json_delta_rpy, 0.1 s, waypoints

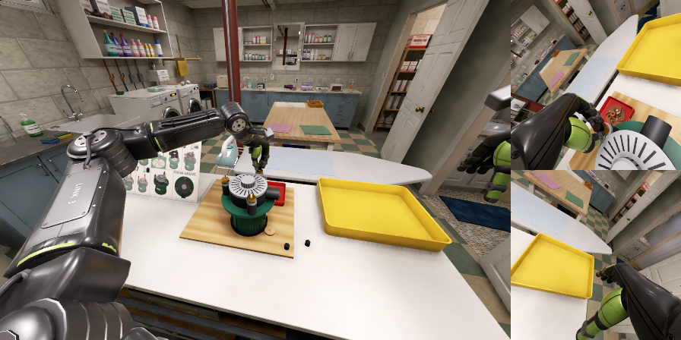R 578 -239 1209, -1 0 -100, 100 -4 -1, 96, tips 15 -12 123, 21 106 124, 4 106 125, -13 107 122, -28 104 102. L 580 276 1096, -1 1 -100, -99 16 1, 11, tips 15 -32 124, 24 -58 126, 6 -59 126, -10 -41 66, -22 -39 59. Base. Camera 103 42 1424, 74 39 -55, 47 -88 0

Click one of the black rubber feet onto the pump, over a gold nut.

{"right": {"position": {"x": -0.1, "y": -0.7, "z": -0.1}}, "left": {"position": {"x": -0.9, "y": 0.2, "z": 1.3}, "grip": 0.00, "thumb": {"thumb_x": 1.0, "thumb_y": -16.1, "thumb_z": -5.0}, "index": {"index_x": -2.0, "index_y": 6.1, "index_z": -2.7}, "middle": {"middle_x": 0.0, "middle_y": 6.0, "middle_z": -3.7}, "ring": {"ring_x": 0.0, "ring_y": 0.0, "ring_z": -2.5}, "little": {"little_x": 1.0, "little_y": 0.0, "little_z": -2.0}}, "base": {"forward": -0.4, "left": -0.4, "turn_left": 0.0}}
